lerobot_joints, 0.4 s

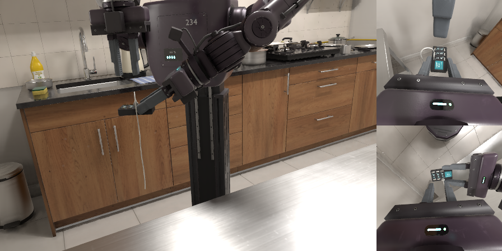R joints 142 4 -121 86 -69 53 155, 476 -2 1099, 0 0 -100, -22 98 0, 26. L joints -41 134 27 124 9 15 -83, 465 23 1018, 23 -83 -50, -96 -27 0, 39. Torso joints 668. Camera 1016 328 1177, -89 -33 -32, -33 94 -6
{"right_j1.pos": 142.1, "right_j2.pos": 4.5, "right_j3.pos": -120.9, "right_j4.pos": 86.5, "right_j5.pos": -68.8, "right_j6.pos": 53.1, "right_j7.pos": 154.9, "right_grip.pos": 24, "left_j1.pos": -41.2, "left_j2.pos": 134.4, "left_j3.pos": 27.1, "left_j4.pos": 124.4, "left_j5.pos": 8.7, "left_j6.pos": 15.1, "left_j7.pos": -82.5, "left_grip.pos": 36, "t1.pos": 668.1}

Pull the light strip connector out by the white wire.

{"right_j1.pos": 139.8, "right_j2.pos": 4.0, "right_j3.pos": -120.5, "right_j4.pos": 87.3, "right_j5.pos": -66.8, "right_j6.pos": 50.4, "right_j7.pos": 155.2, "right_grip.pos": 24, "left_j1.pos": -42.3, "left_j2.pos": 134.2, "left_j3.pos": 28.8, "left_j4.pos": 124.3, "left_j5.pos": 7.8, "left_j6.pos": 15.1, "left_j7.pos": -82.6, "left_grip.pos": 27, "t1.pos": 667.8}
